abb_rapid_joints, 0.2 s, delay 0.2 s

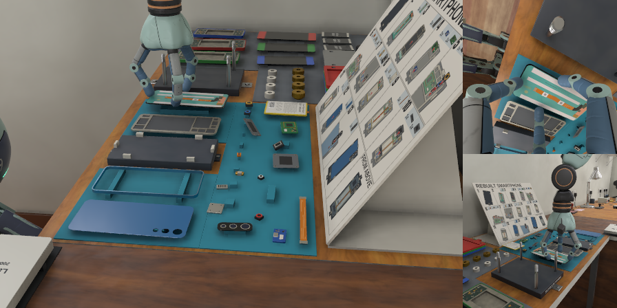R joints -23 14 125 -9 31 33, 332 145 32, 0 -1 -100, 100 -4 0, 66, tips 0 -39 144, 37 20 145, -37 20 145. Torso joints 155. Base. Camera 559 -768 399, -11 87 -47, 99 12 0
MoveAbsJ [-22.5,14.2,125.2,-9.2,30.5,32.6], vmax, fine, tool0;
g_MoveTo 66.1;
Set_thumb [0.0,-39.0,144.3];
Set_index [37.0,19.8,145.0];
Set_middle [-37.1,19.8,145.0];
Set_torso [154.7];
Set_base [0.0,0.0,0.0];

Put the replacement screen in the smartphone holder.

MoveAbsJ [-17.8,12.1,126.1,-6.3,32.3,24.9], vmax, fine, tool0;
g_MoveTo 51.1;
Set_thumb [0.0,-39.3,144.3];
Set_index [32.3,19.2,144.6];
Set_middle [-32.4,19.1,144.6];
Set_base [0.1,0.0,0.0];
